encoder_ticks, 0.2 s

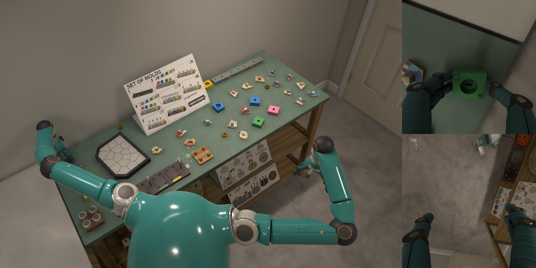R joints -13 93 71 110 -75 115 143, 335 -485 160, 0 0 -100, 50 86 0, 126, tips 0 -75 146, 12 74 147, -12 74 147. L joints 110 110 -106 58 -63 78 27, 382 729 23, 1 0 -100, 50 87 0, 51, tips 0 35 146, 12 -34 147, -12 -34 146. Torso joints 352. Base. Camera -451 -260 1354, 62 18 -76, 19 -98 -7
1894,3108,2858,3296,1199,3361,3680,126,0,-75,146,12,74,147,-12,74,147,3302,3305,843,2703,1336,2936,2351,51,0,35,146,12,-34,147,-12,-34,146,352,0,0,2048

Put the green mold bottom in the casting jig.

1894,3108,2858,3296,1199,3361,3680,126,0,-75,146,12,74,147,-12,74,147,3302,3304,843,2702,1336,2936,2351,35,0,8,137,12,-12,142,-12,-12,141,352,0,0,2048
